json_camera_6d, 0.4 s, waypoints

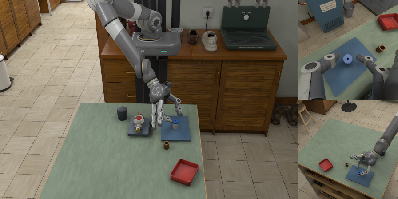R 122 80 1567, 55 84 -1, -66 42 -62, 46, tips 0 -36 176, 30 125 157, 0 33 178, -30 122 160. Camera 996, -2 -84 -54
{"arm": {"position": [0.122, 0.080, 1.567], "rotation": [0.515, -0.349, -0.783, -0.660, 0.422, -0.622], "gripper": 0.046, "thumb": [0.000, -0.036, 0.176], "index": [0.030, 0.125, 0.157], "middle": [0.000, 0.033, 0.178], "ring": [-0.030, 0.122, 0.160]}}

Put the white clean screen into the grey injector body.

{"arm": {"position": [0.123, 0.103, 1.583], "rotation": [0.514, -0.347, -0.784, -0.660, 0.423, -0.621], "gripper": 0.032, "thumb": [0.000, -0.028, 0.176], "index": [0.030, 0.124, 0.157], "middle": [0.000, 0.024, 0.178], "ring": [-0.030, 0.124, 0.157]}}
